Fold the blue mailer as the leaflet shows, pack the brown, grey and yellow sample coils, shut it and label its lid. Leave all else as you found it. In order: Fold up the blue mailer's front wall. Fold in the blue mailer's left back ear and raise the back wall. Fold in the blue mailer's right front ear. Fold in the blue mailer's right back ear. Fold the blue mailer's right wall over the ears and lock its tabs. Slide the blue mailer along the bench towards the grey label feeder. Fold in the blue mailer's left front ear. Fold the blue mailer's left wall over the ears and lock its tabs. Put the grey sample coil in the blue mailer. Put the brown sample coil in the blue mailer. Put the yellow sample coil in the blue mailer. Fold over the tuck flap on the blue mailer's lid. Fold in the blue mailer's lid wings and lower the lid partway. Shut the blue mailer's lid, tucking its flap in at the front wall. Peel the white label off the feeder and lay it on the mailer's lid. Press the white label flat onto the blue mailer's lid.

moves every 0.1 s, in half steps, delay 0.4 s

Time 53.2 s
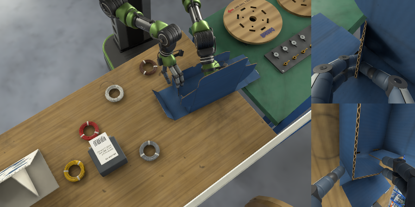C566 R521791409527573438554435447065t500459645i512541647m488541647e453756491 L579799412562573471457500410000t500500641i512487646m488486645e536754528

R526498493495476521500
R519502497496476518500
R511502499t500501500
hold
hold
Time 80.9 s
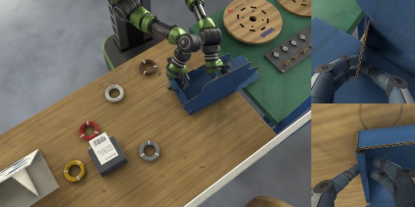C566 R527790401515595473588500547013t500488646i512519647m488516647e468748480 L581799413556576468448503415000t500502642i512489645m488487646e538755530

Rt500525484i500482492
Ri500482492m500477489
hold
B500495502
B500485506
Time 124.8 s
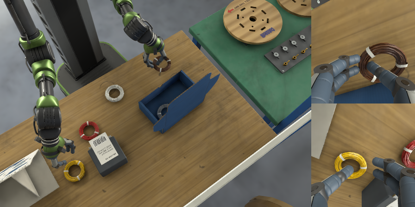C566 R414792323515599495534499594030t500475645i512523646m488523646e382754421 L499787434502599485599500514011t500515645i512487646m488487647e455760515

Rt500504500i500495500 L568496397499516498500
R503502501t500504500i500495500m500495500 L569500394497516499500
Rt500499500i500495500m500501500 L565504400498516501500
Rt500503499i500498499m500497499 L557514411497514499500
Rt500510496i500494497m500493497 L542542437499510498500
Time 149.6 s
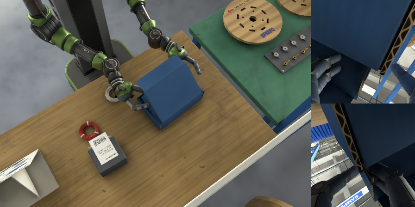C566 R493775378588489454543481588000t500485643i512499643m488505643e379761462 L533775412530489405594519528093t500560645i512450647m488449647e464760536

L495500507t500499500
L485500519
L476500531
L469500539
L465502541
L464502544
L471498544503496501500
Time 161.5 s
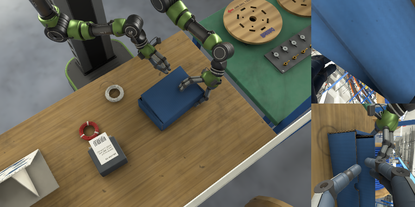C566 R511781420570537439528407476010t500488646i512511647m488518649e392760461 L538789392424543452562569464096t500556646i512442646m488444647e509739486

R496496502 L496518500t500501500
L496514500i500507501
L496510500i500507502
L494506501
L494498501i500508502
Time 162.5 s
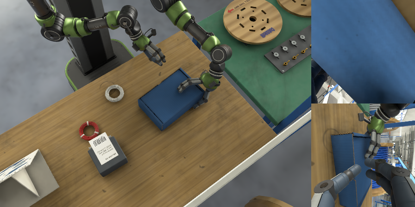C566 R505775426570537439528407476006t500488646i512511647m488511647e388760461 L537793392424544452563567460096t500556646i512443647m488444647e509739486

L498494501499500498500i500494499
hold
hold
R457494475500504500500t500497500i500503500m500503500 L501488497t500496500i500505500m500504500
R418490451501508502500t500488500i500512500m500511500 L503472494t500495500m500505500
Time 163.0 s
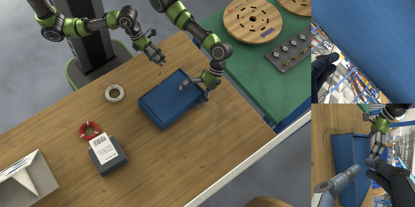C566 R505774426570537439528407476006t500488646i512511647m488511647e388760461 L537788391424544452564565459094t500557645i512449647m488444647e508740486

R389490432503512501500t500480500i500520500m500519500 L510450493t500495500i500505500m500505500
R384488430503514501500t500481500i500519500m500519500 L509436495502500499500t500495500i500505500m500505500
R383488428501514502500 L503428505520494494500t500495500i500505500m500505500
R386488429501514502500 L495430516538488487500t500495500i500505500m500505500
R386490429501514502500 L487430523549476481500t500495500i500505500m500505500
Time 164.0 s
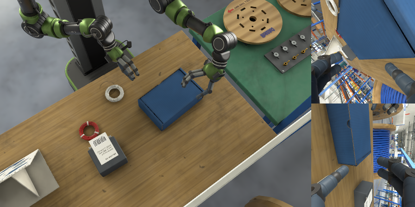C566 R471771404561540431526408470051t500465646i512533647m488533647e364759469 L538770393433560456573566481075t500547645i512456646m488454647e506740484

R386490429501514502500 L476502540522436464500t500495500i500505500m500505500
R393490434501512502500 L475516543515436465500t500495500i500505500m500505500
R428492457 L481518533508454476500t500495500i500505500m500505500
R465494480498506501500 L490508516502478487500t500495500i500505500m500505500
L498502505t500495500i500505500m500505500
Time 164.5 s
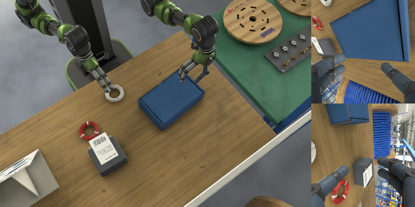C566 R445769387553542426524409466051t500465646i512533647m488534647e362757481 L535762400468585458583546530060t500539645i512463646m488462647e495745484

Lt500495500i500505500m500505500
R501500502500500500500 Lt500495500i500505500m500505500
Lt500495500i500505500m500505500
Lt500495500i500505500m500505500
Lt500495500i500505500m500505500
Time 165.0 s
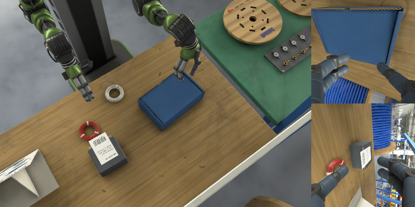C566 R433768379549542424523409465051t500465646i512533647m488534647e365757484 L533764404492590456578533553046t500532645i512470647m488469647e488749487

Lt500495500i500505500m500505500
Lt500495500i500505500m500505500
Lt500495500i500505500m500505500
Lt500495500i500505500m500505500
Lt500495500i500505500m500505500
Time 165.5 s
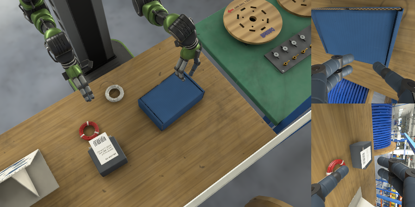C566 R433768379549542424523409465051t500465646i512533647m488534647e365757484 L533764404492590457578533553031t500524645i512477647m488476647e489749487

Lt500495500i500505500m500505500
Lt500495500i500505500m500505500
Lt500495500i500505500m500505500
Lt500495500i500505500m500505500
Lt500495500i500505500m500505500
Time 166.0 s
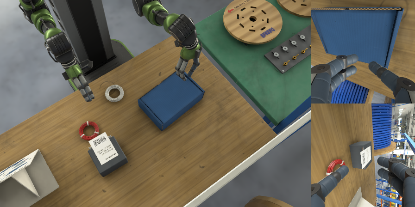C566 R433768379549542424523409465051t500465646i512533647m488534647e365757484 L533765404492590457578533553016t500517645i512484647m488483647e489749487

Lt500495500i500505500m500505500
R500504491499500498500t500506500i500494500m500495500 Lt500495500i500505500m500505500
R505520466494500497500 Lt500498500i500502500m500503500
R507534440490500494500t500506500i500494500m500495500 Lt500493497i500505498m500505498
R508544426487500493500t500506500i500494500m500495500 Lt500484491i500513494m500513494
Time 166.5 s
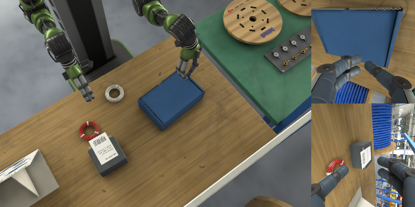C566 R433768379549542424523409465051t500465646i512533647m488534647e365757484 L533765404492590457578533553003t500510646i512491647m488489647e489749487

R509544423486500491500t500506500i500494500m500494500 Lt500475484i500520489m500520489
R509546423486500491500t500507500i500494500m500494500 Lt500479487i500518490m500517491
R507544424486500491500t500507500i500494500m500494500 Lt500487493i500512494m500511495
R507544424486500491500t500507500i500494500m500494500 Lt500494497i500506497m500506497
R511540431489500492500t500507500i500494500m500494500 Lt500501500i500501500m500501500
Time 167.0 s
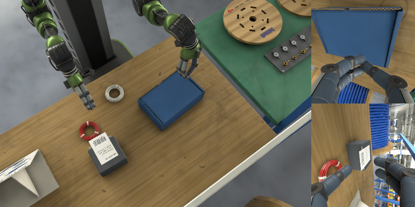C566 R434773370551537422520407469038t500472646i512527647m488528647e369758481 L533765404492590457578533553000t500503644i512496646m488496646e489749487

R514528445493502495500t500507500i500494500m500494500 Lt500504501i500498501m500498501
R519514458494502497500t500507500i500494500m500494500
R519508467495500498500t500507500i500494500m500494500 Li500499500
R518506475495500498500t500507499i500494499m500494499 Lm500499500
R516504478496500497500t500506499i500494499m500494499
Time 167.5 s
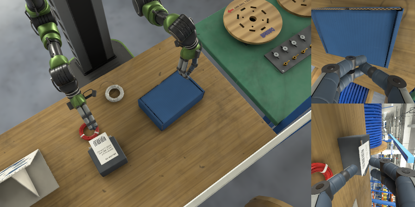C566 R437784351553524419513403480017t500484646i512517647m488518647e376760471 L533765404492590457578533553000t500503643i512497646m488496646e489749488

R512504485496500497500i500494500m500495500
R508502489i500499500m500496500
R506500490t500501499i500497498m500499499
Rt500505498i500494497m500496498
Rt500508496i500491496m500493496
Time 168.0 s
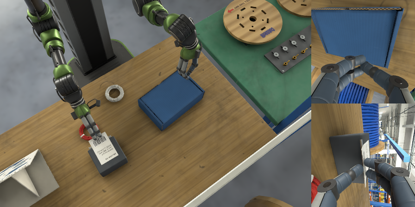C566 R441786344553520418511402483000t500493645i512509647m488511646e378760466 L533765404492590457578533553000t500504643i512496646m488495646e488749488

Rt500507497m500493497
hold
Ri500492497m500494498
hold
Lm500501500
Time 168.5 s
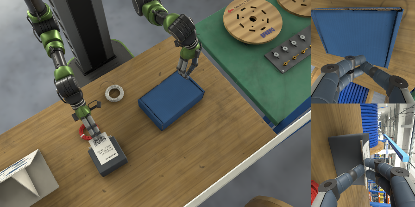C566 R442786343553519418511402484000t500495644i512509646m488509646e378760465 L533764404492590457578533553000t500504643i512496646m488495646e489749487

hold
hold
R501496497497500499500
R498494501496500497500
R497490506
R492484511
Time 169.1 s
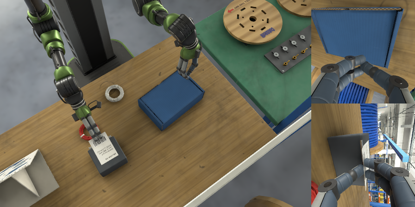C566 R442786343553519418510402484000t500496644i512509646m488509646e378761465 L533764405492590457578533553000t500504643i512496646m488496646e489749487

R490478516
R487474523
R484470526
R483464527
R481456528
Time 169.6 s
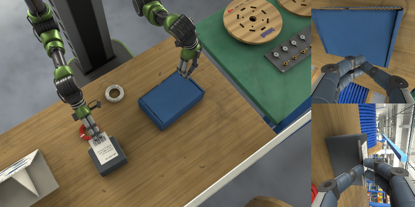C566 R442785343554517417509401486000t500495644i512508646m488508646e378760466 L533765404492590457578533553000t500504643i512496646m488496646e489749487

R482448530
R484436533504500503500
R493426533509500504500 Lt500500501
R523410531507498505500
R554398526505496504500
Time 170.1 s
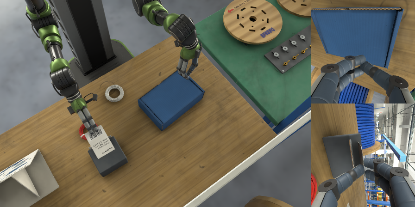C566 R438778349554517417509402485000t500495644i512508646m488509646e375760471 L533765404492590457578533553000t500504643i512496646m488496646e488749488

R577390525504494503500
R583390524504494503500 Li500501500
R587402529504494503500
R590422534503494501500
R596460545503494501500
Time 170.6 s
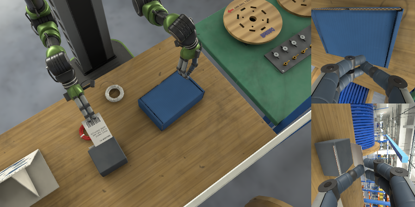C566 R442758356554523419513403481000t500495644i512508646m488509646e377760467 L533764404492590457578533553000t500504644i512496646m488496646e489749488

R601496555503494501500
R606526564501494502500
R609540569501492502500i500494498
R610548571503492501500
R610548571504492503500
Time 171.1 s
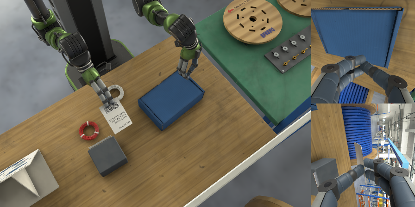C566 R463741364557526422515403479000t500495644i512508646m488509646e387760455 L533765404492590457578533553000t500504644i512496646m488496646e488749488

R610550571504494503500
R610548571503494501500
R609548569503492501500
R602544566503492501500
R570530547
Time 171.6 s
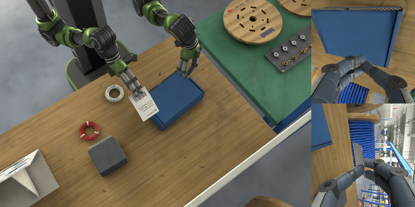C566 R488751379560529425518404478000t500495644i512508646m488509646e393759455 L533765404492590457578533553000t500504644i512496646m488496646e488749488

R533514524
hold
hold
hold
hold
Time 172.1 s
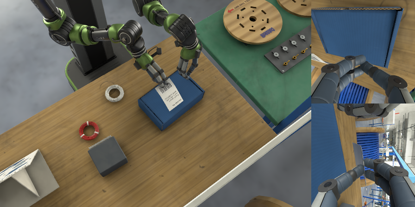C566 R510761393563530428520405477000t500495644i512508646m488509646e402758455 L533765405492590457578533553000t500504644i512496646m488496646e488749488

R498526501505500504500
R498552501508500507500
R497566504513498511500
R495562507514498513500
R492550511517498516500
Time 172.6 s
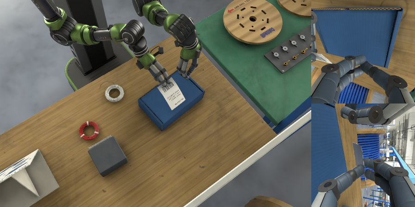C566 R510761393563530429520405477000t500495644i512508646m488509646e402758455 L533765405492590457578533553000t500504644i512496646m488496646e488749488

R489540513517500516500
R487534514520500517500
R487528514520500517500 Lt500501500
R491516509
R496506505505500506500
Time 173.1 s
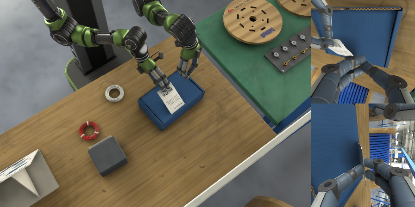C566 R509775394560544433529410467000t500495644i512508646m488509646e403757454 L533765404492590457578533553000t500504644i512496646m488496646e488749488

hold
hold
hold
hold
L489514470500500509500
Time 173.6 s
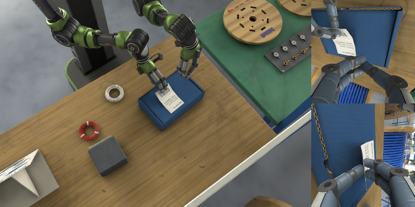C566 R507780396556555438537417459000t500495644i512508646m488509646e405757453 L533765404492590457578533553000t500504644i512496646m488496646e488749488

L480530440502502517500
L472542420501504524500
L470542417501504524500
L469544419500502522500
L469546424500502521500
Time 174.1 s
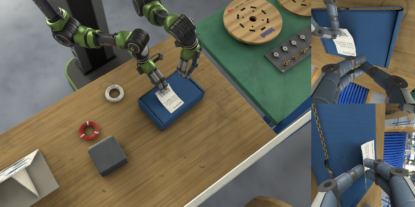C566 R507780396555556438537417459000t500495644i512508646m488509646e405757453 L532765403490590457578534553000t500504644i512496646m488496646e489748487

L472552442498502514500
L476554463
L484550483499500503500
L491540496
L496526502
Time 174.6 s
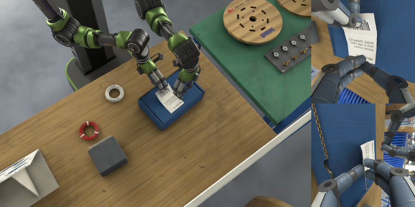C566 R507780396555556438537417459000t500495644i512508646m488509646e405757453 L525777383472587458571548552000t500504644i512496646m488496646e493739473

L496524502t500491496i500508496m500509496
Li500509496
Lt500496498i500507498m500506497
Lt500501501i500503501m500502499
Lt500500501i500504501
